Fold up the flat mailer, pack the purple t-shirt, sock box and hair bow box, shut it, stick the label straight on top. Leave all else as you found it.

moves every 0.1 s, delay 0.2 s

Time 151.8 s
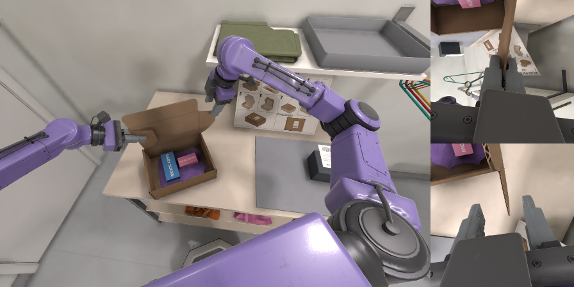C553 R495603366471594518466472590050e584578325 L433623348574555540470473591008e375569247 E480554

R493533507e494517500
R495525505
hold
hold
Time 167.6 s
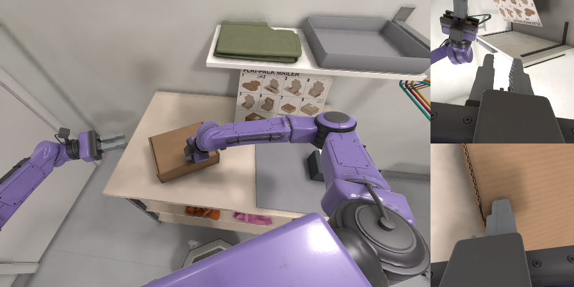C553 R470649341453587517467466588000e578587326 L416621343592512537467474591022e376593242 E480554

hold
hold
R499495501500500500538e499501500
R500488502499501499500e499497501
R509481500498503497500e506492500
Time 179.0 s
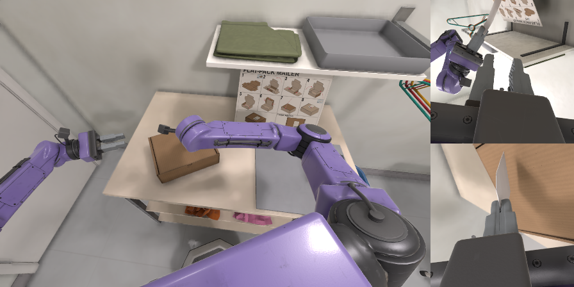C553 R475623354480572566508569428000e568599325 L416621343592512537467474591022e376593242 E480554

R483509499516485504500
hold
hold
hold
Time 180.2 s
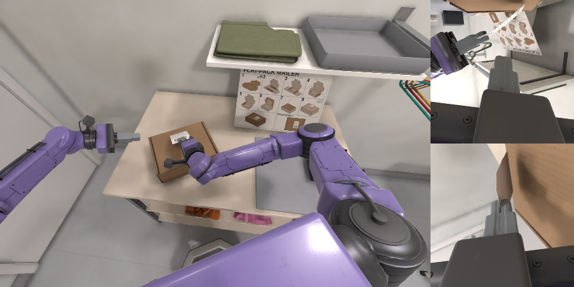C553 R464634353452536580515593466000e571597325 L429625350586538534472481594000e378587250 E480554

R504523493e483482508 L557516533481497536500
R503517496500500500500e487486506 L554520531482498534500
Re492492503 L548524526484498531500
L535532517489498523500
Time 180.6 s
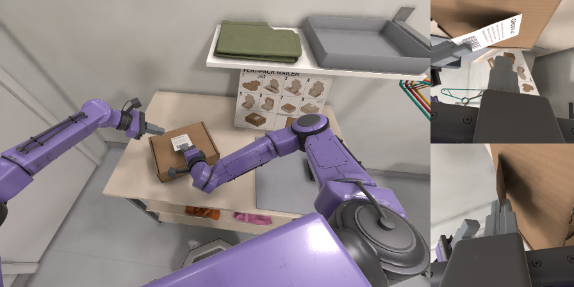C553 R465641351452534581514594469000e566590328 L448630361566572523476491597000e391574269 E480554

L522537508
L510531502
L504520500499500502500
L501509500500500501500
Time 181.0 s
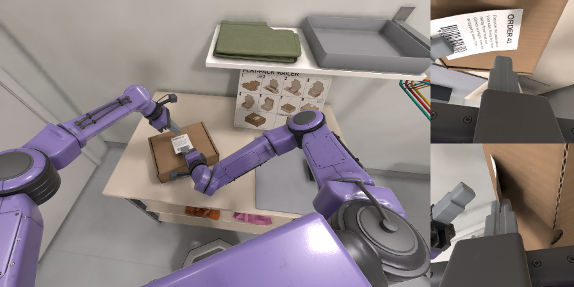C553 R465644350452534581513594469000e563589329 L459639367543589512476499597000e412571282 E480554

hold
R501500500
hold
hold
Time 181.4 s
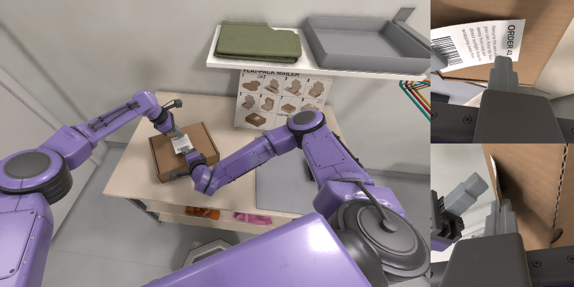C553 R466644350452534581514594469000e564589329 L461644367542590511476499597000e415573283 E480554

hold
L499499500
hold
hold
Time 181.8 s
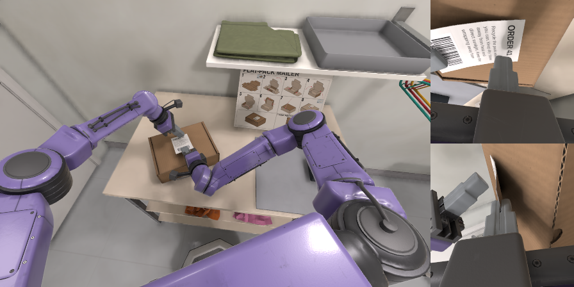C553 R466644350452534581514594469000e564589329 L461644367541590512475499597000e415573283 E480554

L500506500
L500513500
L500518500
L500517500
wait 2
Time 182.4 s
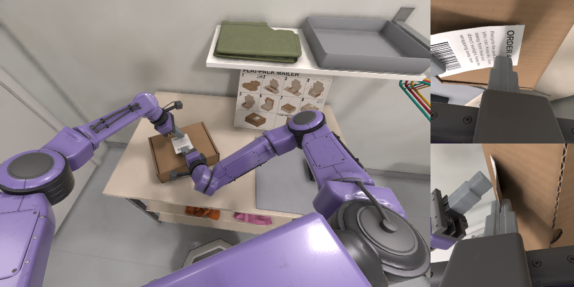C553 R466644350452534581514594469000e564589329 L461647368541590512476499597000e415574284 E480554

hold
hold
R500500500500500500516 L500502500
L500503500
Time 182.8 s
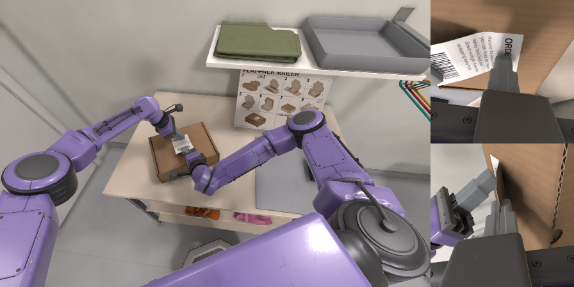C553 R466644350452534581514594469000e564589329 L461649368542590511476499597000e416576284 E480554

hold
R501500498
R504497491e500496501
R508495482e501493502
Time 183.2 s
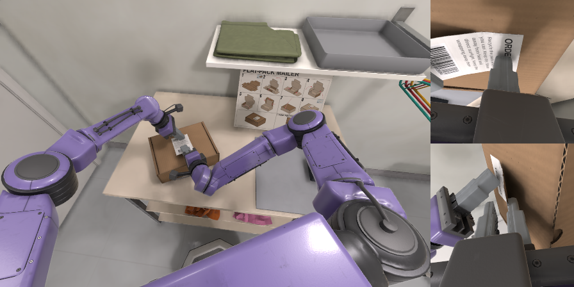C553 R466644350452534581514594469016e564589329 L461649368541590512475499597000e416576284 E480554

R511492474e498488503
R515491472498501499500e499486503
R526487481491507494500 L500501500
R538483492483514488500 L500498500
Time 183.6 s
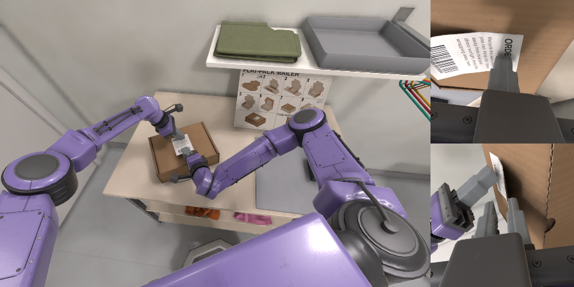C553 R467643346452534581514594469016e564587330 L461649368541590512475499597000e416576284 E480554

R548480503475520483500 L500491500
R554477507471523481500e529471497 L501484497
R558476510469524481500e532469495 L507486483e480485494
R561475512469524484500e536472492 L513494469e472484489
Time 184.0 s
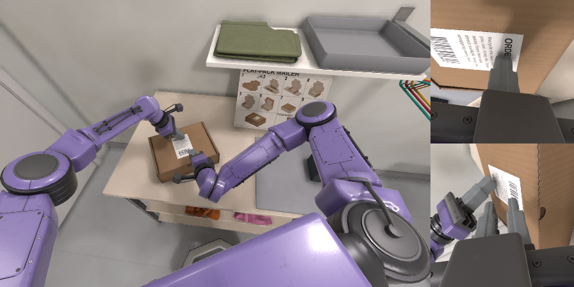C553 R477639342464548580518588455016e568581330 L461649367541590511476499597000e416575284 E480554

R562476517471522489500 L513506469
R562477521474520495500 L509513479
R562480526478519500500e553487475 L504514490
R561482529480518503500e552493472 L502509497
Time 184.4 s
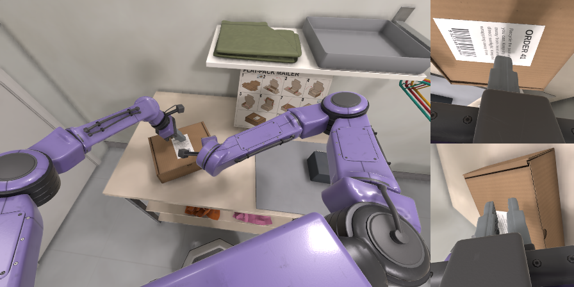C553 R495632346493575566517566427016e579572328 L464646361541590512475499597000e410571281 E480554

R560483531481518505500e549498470 L501496499
R557484529483516506500 L501484497
R542488521488512505500 L507485484
R525493512 L512492470
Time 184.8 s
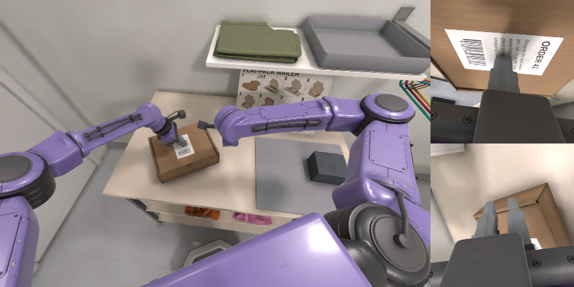C553 R513626354503588547501547412016e594569320 L464649359541590512475499597000e408572280 E480554

L512506470
L507515479
L503515491
hold
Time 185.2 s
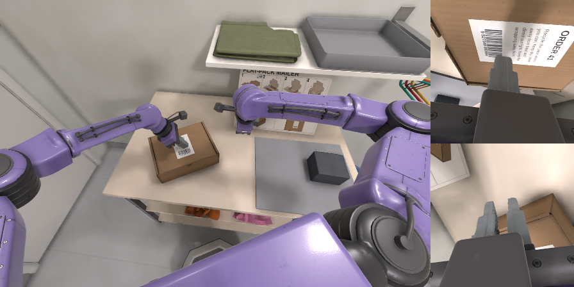C553 R523623359503593537490537408016e602568315 L467646353541590512475499597000e404567279 E480554

hold
hold
R500500500
hold
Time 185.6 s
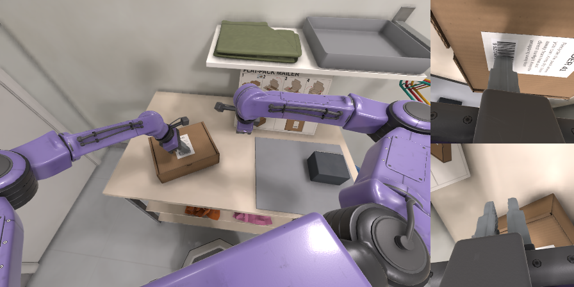C553 R524623359504593537490537408016e602568315 L468650351541590512475499597000e405567278 E480554

hold
hold
L500503500
L500504500
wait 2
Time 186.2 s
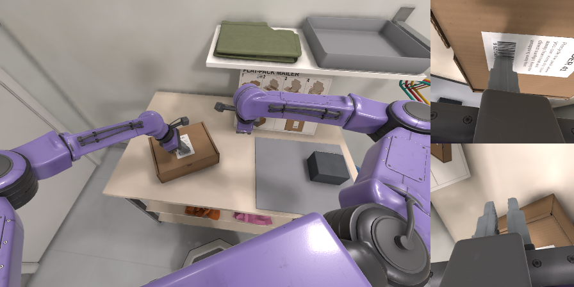C553 R524623360504593537490538408016e602568315 L468650351541590512475499597000e405567279 E480554

hold
R500500501500500500540 L500492500499500500530e498499499
R500500501500500500540 L499479500e495492496
R500500501500500500526 L494461499499499501500
L487450496
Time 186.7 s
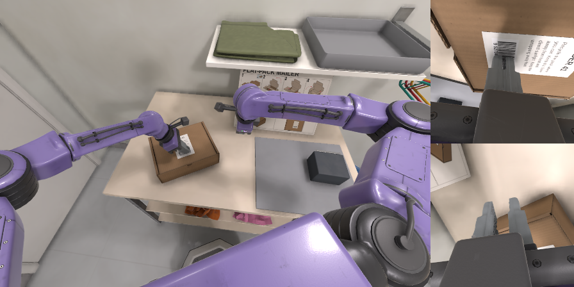C553 R524623360504593537490538408034e602568315 L468650351541590511476499597019e404567279 E480554

L472452489499497503500
L457460483498495505500e473469475
L446470479497494507500e469474470
L440474478497493507500
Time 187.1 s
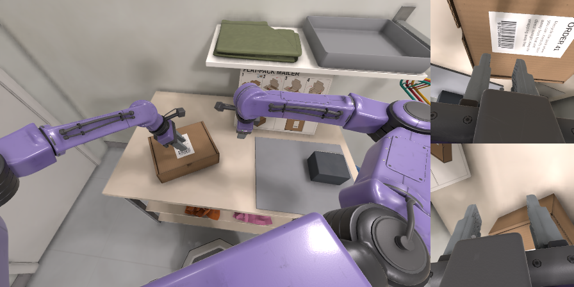C553 R524623360504593537490538408060e602568314 L465637349540591511474499597030e401560275 E480554

L438476478497493508500
L437476477497493508500
L438476476497493508500e475482464
L440478477497493507500
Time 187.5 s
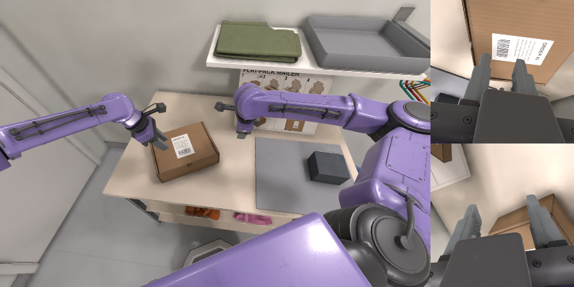C553 R524623360504593537490537408060e602568315 L449628343533594512468499595030e392552266 E480554

L456484483497495505500
L473491490
hold
hold
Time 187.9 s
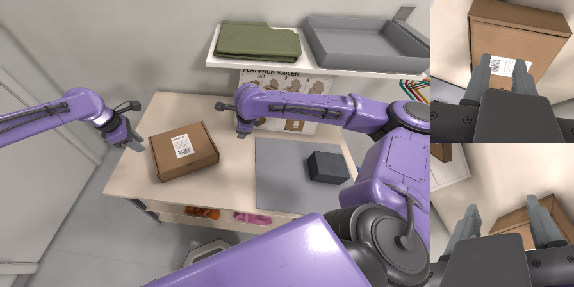C553 R524623360504593537490538408060e602568315 L431621336525596512461499592030e385546255 E480554

hold
hold
hold
hold
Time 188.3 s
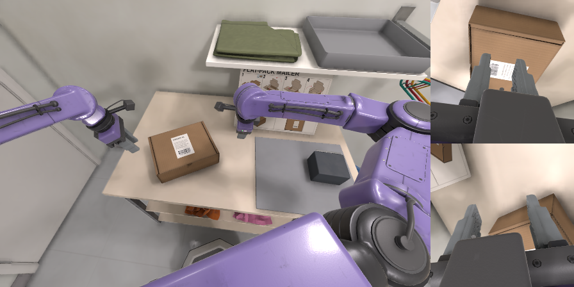C553 R524623360504593537490538408060e602568315 L428620335524596510460500592030e384546254 E480554

hold
L500500500
hold
hold
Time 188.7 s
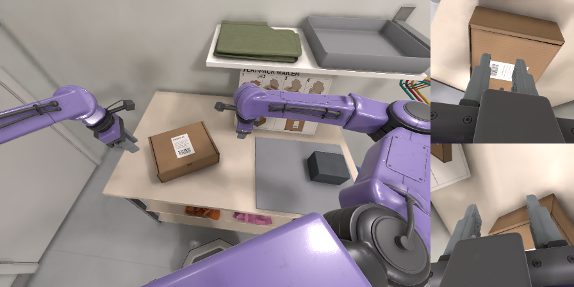C553 R524623360504593537490538408060e602568315 L428620335524596510460500592030e384546254 E480554

hold
hold
hold
hold
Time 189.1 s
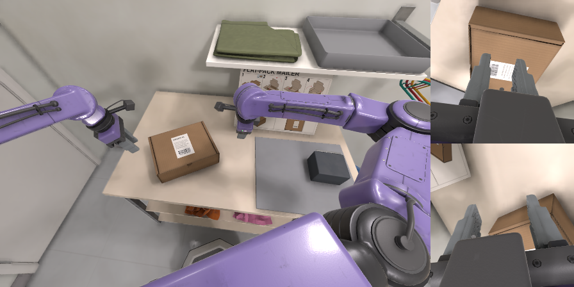C553 R524623360504593537490538408060e602568315 L428620335524597510460500592030e384546254 E480554

hold
hold
hold
hold
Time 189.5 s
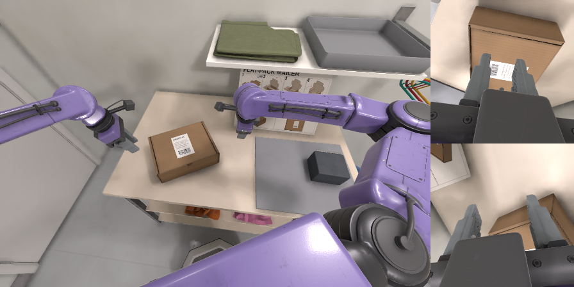C553 R524623360504593537490538408060e602568315 L428620335524597510460500592030e384546254 E480554

done
